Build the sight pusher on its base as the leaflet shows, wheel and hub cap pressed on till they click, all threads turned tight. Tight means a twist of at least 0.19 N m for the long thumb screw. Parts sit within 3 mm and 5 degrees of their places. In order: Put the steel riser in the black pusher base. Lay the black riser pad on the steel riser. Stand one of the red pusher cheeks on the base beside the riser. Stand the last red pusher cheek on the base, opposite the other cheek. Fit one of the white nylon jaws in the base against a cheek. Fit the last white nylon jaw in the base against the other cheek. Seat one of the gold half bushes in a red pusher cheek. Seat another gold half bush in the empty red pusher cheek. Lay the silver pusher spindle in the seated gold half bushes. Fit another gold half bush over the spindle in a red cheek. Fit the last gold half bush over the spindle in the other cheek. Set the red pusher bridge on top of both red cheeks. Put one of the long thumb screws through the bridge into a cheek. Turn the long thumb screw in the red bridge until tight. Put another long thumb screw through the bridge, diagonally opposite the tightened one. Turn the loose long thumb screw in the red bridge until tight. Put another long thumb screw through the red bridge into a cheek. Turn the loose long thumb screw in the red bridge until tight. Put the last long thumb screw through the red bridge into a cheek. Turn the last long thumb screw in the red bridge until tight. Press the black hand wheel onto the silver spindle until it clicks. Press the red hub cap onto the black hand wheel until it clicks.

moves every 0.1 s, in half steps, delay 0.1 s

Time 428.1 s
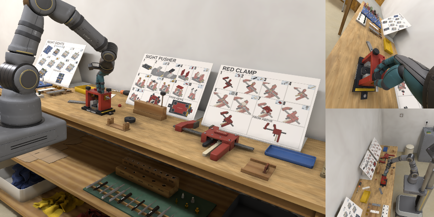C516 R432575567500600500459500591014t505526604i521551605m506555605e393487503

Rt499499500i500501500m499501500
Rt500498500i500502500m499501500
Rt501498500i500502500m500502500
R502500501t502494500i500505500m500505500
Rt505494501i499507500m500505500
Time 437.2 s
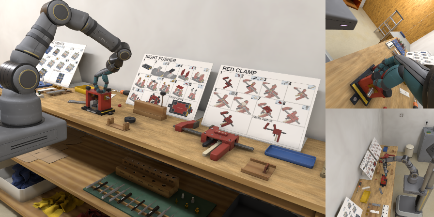C516 R432575567500600500409500542014t508525604i521551605m505553605e402495516

R502498501500534500500t518531485i496485494m499485492
R502498501500534500500
R502498501501536498500
R502498501501534498500
R499498496500524500500t517531485i497482493m501490496
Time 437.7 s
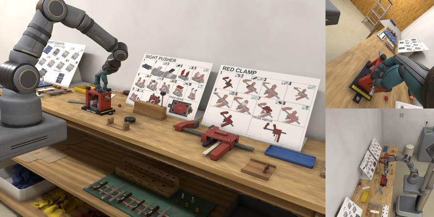C516 R432575568500600500423500564013t509526604i520554605m503550603e400492512

hold
hold
Ri497480491
hold
hold
R495498494500510500500
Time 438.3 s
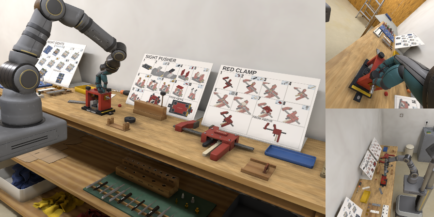C516 R433575568500600501428500570012t510526604i518555605m504548603e399491510

R495498494500522500500
R496498493500530500500
R494498492498532501500i500480492m501495497
R492498491498532501500t515528485m501499499
R490498493499534502500
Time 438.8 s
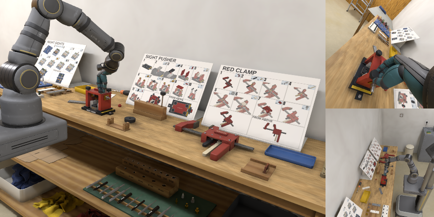C516 R433575568501600501439500580009t511528604i518555605m504545602e397489508

R488498490500532500500t505526487i496483494m500496498
R488498492500530500500
R490498493498520501500
R489498495t509526488i497480493m499492497
hold
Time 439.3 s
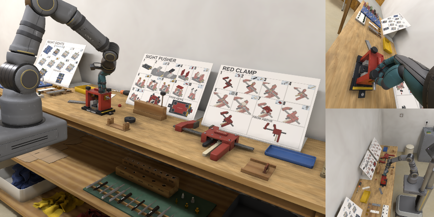C516 R434575568500600501461500592006t507531602i520555605m505545602e394487503

R489498495500500500500
hold
Rt512524488m501495497
Rt510519492i496484495m500496498
Rt503507498i499495499m500499499
Rt499500500i500501500m500501500
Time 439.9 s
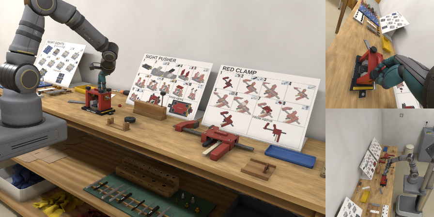C516 R434575568500600501462499593004t506532602i522555606m504542601e393487503

Rt500499500m500501500
Rt501498500i500501500m500502500
Rt501498500i500501500m500503500
Rt502493500i500505499m500508501
Rt505488502i499508499m500515503
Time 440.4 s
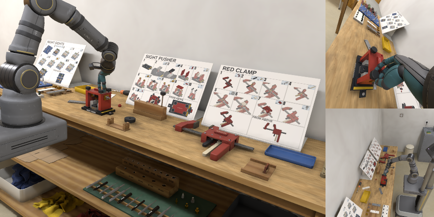C516 R433575567501600501462500593010t505529602i522558606m503545602e393487503

Rt506489501i498506499m501519503
Rt505494502i499501500m502517503
Rt503498501i499497500m502506501
Rm501500501
Rm501499501
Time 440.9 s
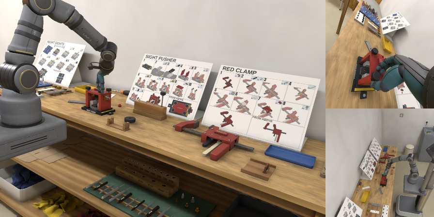C516 R432574567500600500462500592032t512518605i520562605m505562605e393486503

Rm501499501
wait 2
R500492500t501494500i500505500m501507500
R500480500i500506500m501509500
R502464501500504500500m501509500
R506454500500512500500i500502500m500503500
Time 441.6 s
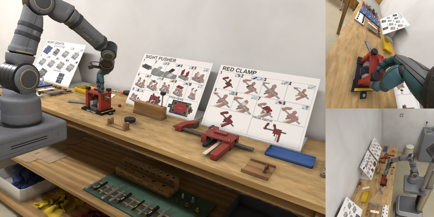C516 R432573567500600500461500592038t513514605i520565605m506565605e393486502

R523454499500522500500m499499500
R542462498500530500500
R574476495500536500500
R600488494500538500500m500499500
R619496493500538500500e533518543
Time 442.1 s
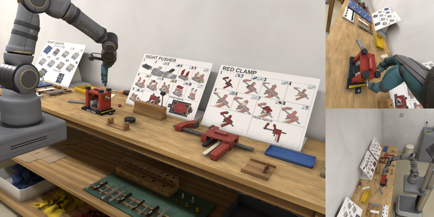C516 R438564567500600500477500597042t513512605i520567605m505567605e391485498

R627498494500538500500
R629498494500538500500
R631498493500540500500
R631494493501538498500
R629492492501538498500
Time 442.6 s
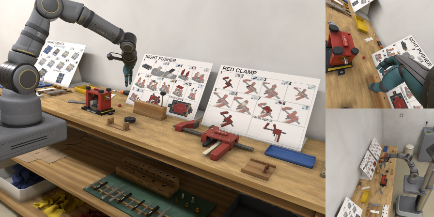C516 R466564565499600500507500600042t513512605i520567605m506567605e400490508

R629490492501538498500
R628490492501540498500
R619490493501540498500
R606490494501540498500
R576496497501536498500
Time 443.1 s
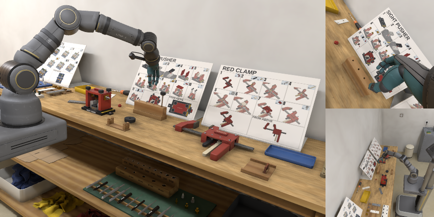C516 R494562563500600500536501593042t513512605i520567605m506567605e414501515

R549504498501532498500
R523510499501522498500
R508512500501514498500
hold
hold
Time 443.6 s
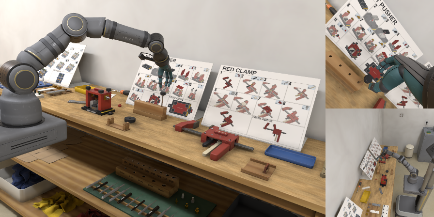C516 R505563562500600500555500584042t513512605i520567605m506567605e418506518

hold
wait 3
R500504500
R498510499
R496520499501502502500
R496526501
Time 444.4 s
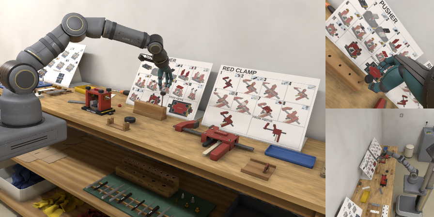C516 R505564562501600500556500583042t513512605i520567605m506567605e418506518

R498530501e500508508
R498528499
R500522500
R501514498
hold
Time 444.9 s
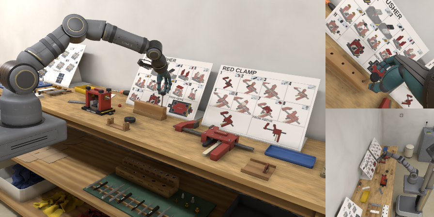C516 R504570562500600500556500583042t513512605i520567605m506567605e418507519

hold
hold
Rt500503500i500497500m500497500
Rt500505500i500495500m500495500
Ri500495500m500495500
Rt500505500i500495500m500495500
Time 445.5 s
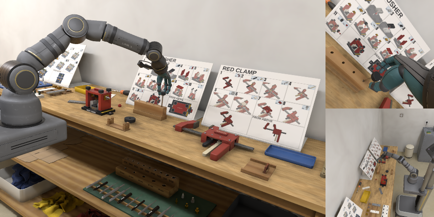C516 R504571562500600500556500583036t513515605i520563605m506563605e418507519

Rt500505500i500495500m500495500
Ri500495500m500495500
Rt500505500i500495500m500495500
Rt500505500i500495500m500495500
Rt500505500i500495500m500495500
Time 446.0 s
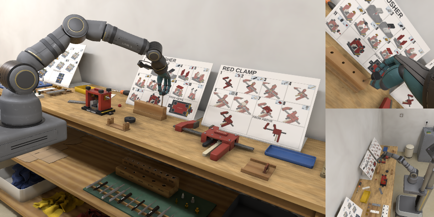C516 R504571562500600500556500583022t513521605i520556605m506556605e418507519

Rt499500500
Rt500506498i499498499m500498498
Rt501512497i499497499m500496498
Rt501516495i499495498m499495497
R500490500t501514496
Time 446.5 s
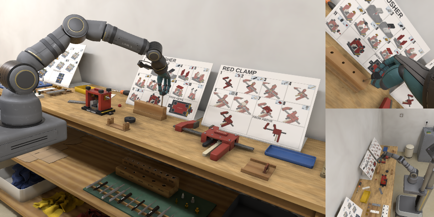C516 R504571562500600500556500583018t513523605i520554605m506554605e418507519

R500478500t501514496i499493498m500493498
R500456500
R496438501500498500500
R484422506500492500500
R467412511500486500500
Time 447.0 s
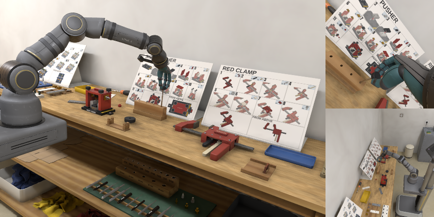C516 R504563563500600500556500583017t513524604i520554605m506554606e417506518

R447406518500478500500
R431404521500470500500
R417416526499464502500
R410434530499462502500
R401462531499458502500
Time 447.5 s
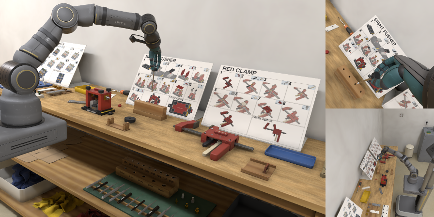C516 R490543567500600500538500592017t513524604i520554605m506554606e411498515

R396480534500456500500e453470488
R392494533500454500500
R394498535500454500500
R394500533499454502500
R394500533499454502500
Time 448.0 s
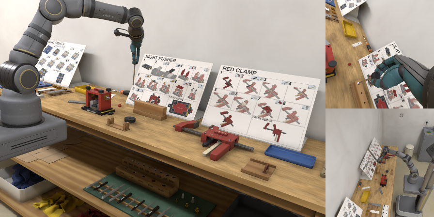C516 R467539575500600500505500600017t513524604i520554605m506554606e401492511

R394500533499456502500
R392500535499456502500
R392502535499454502500t501513496m499492497
R394506533500454500500
R394516533500454500500
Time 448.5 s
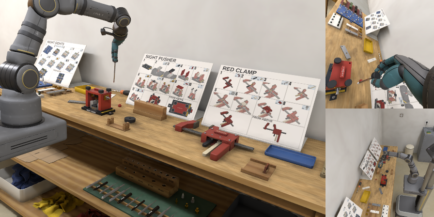C516 R443540583500600500470500596017t513524604i520554605m505554606e394489508

R397526532500456500500
R410536530499462502500
R429538523499470502500
R456534514499480502500
R477526506
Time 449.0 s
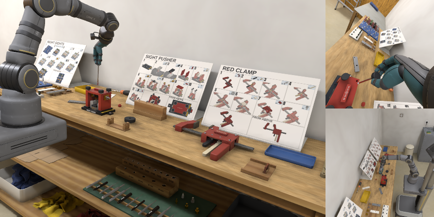C516 R423546589500600500444500583017t513524604i520554605m505554606e391488509

R493514502
hold
hold
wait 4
R502502499505500497500
R502504499509500497500
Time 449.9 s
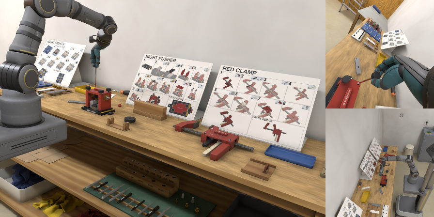C516 R421549590499600500442500581017t513524604i520554605m505554606e391489510

R501506498
R501506498505500497500
hold
R502502501
hold
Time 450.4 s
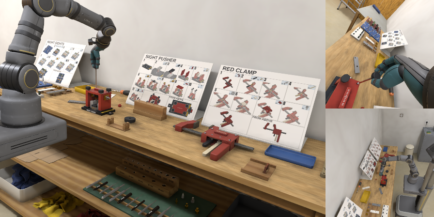C516 R421550590502600504442498581017t513524604i520554605m505554606e390488508

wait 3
R501500498
R501504498
R500508500
R500510500
R500508500
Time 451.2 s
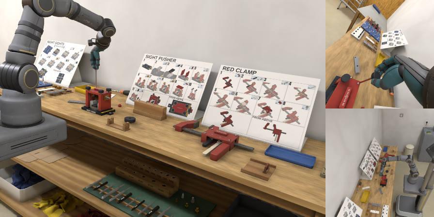C516 R421551590502600504442498581017t513524604i520554605m505554606e391488508

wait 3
R502500501
R502502501
R500506500
R501510498
R501510498
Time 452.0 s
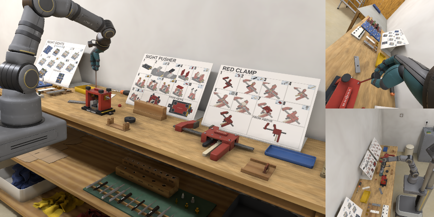C516 R421553590502600504442498581017t513524604i520554605m505554606e391488509

R502510499
hold
hold
hold
R500504500500492500500
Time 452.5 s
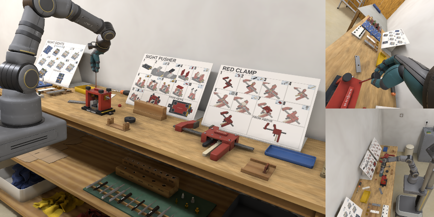C516 R421555590502600504442498581017t513524604i520554605m505554606e391488509

R500510500500484500500
R502518501499472502500
R504526499499462502500
R504528499500456500500e519526543
R502530499500454500500
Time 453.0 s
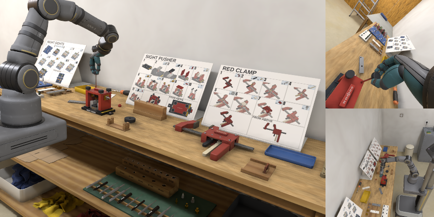C516 R421558590500600504428498569017t513524604i520554605m505554606e393490513

R502526501500456500500
R502526501500456500500
R502524501500456500500
R502522499500454500500
R502522499500454500500
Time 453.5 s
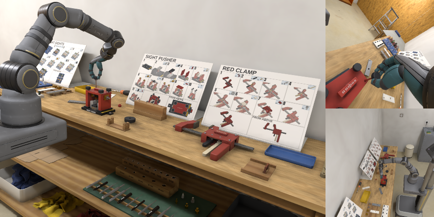C516 R421564590499600504409498540017t513524604i520554605m505554606e398496521

R502522499500456500500t500512497i499493498
R502522501500456500500
R500520500500456500500
R502516501500456500500
R502512499500456500500
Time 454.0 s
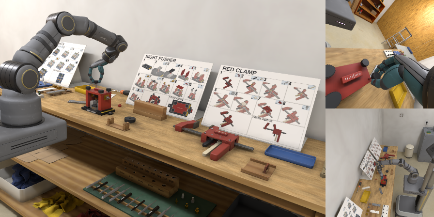C516 R421569590498600504400498507017t513523605i520553605m505553605e402504528

R502510499500454500500
R500508500500454500500
R500508500498456499500
R500506500500456500500
R502506499500460500500
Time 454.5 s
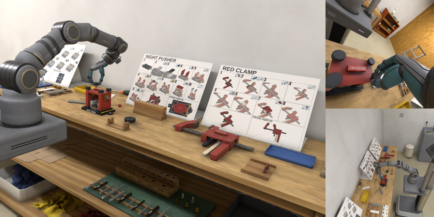C516 R421571590497600502404498472017t512523605i520553605m505553605e405512534

R502508499500464500500
R500512500500478500500
R500512500500488500500
R500512500t502514496m500493496
R502508499
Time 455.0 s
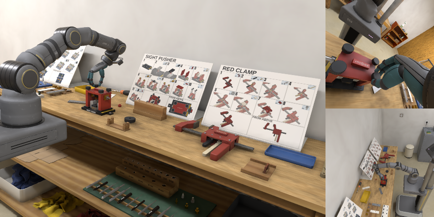C516 R421574590496600502412498453017t512524605i520553605m505553605e405517537

hold
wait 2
R502502501497512495500t502517495i499491498m500491497
R502500501494528492500t502518494i498491497m500490496e488486497
R500500500494564492500
R502500501497596497500
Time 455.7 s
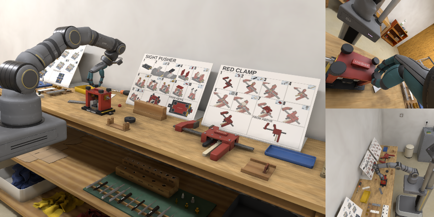C516 R421574590499600501409499458016t512524604i520553605m506554605e404516537

R502500499500620500500
R502500499500628500500
R502500499500630500500e459420434
R502500499500630500500
R504500499500630500500
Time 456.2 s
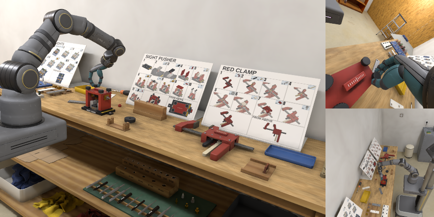C516 R421574590501600499408501540017t513524604i520553605m506554605e399500526

R504500499500628500500
R504500499500628500500
R502500499500626500500
R503500497500614500500
R503502497500600500500
